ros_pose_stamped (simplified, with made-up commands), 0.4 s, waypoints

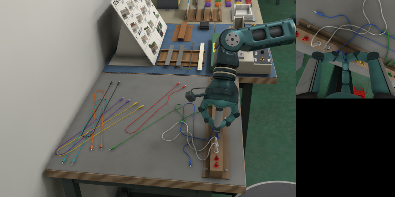R 323 152 44, 7 3 -100, -8 -100 -4, 0, tips 0 -8 135, 8 5 135, -7 4 135. Base. Camera 349 978 677, 16 -83 -54, -99 -16 -6
pose: {position: {x: 0.3228, y: 0.1517, z: 0.0439}, orientation: {x: -0.998, y: 0.040, z: -0.036, w: 0.019}}
gripper: {position: 0.0004}
thumb: {thumb_x: 0.0000, thumb_y: -0.0082, thumb_z: 0.1351}
index: {index_x: 0.0083, index_y: 0.0048, index_z: 0.1351}
middle: {middle_x: -0.0066, middle_y: 0.0038, middle_z: 0.1354}
base: {forward: 0.0000, left: 0.0000, turn_left: 0.000}

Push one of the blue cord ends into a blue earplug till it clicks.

pose: {position: {x: 0.3206, y: 0.1503, z: 0.0396}, orientation: {x: -0.998, y: 0.040, z: -0.037, w: 0.020}}
gripper: {position: 0.0002}
thumb: {thumb_x: 0.0000, thumb_y: 0.0009, thumb_z: 0.1281}
index: {index_x: -0.0047, index_y: -0.0042, index_z: 0.1240}
middle: {middle_x: 0.0054, middle_y: -0.0022, middle_z: 0.1253}
base: {forward: -0.0003, left: 0.0000, turn_left: 0.000}
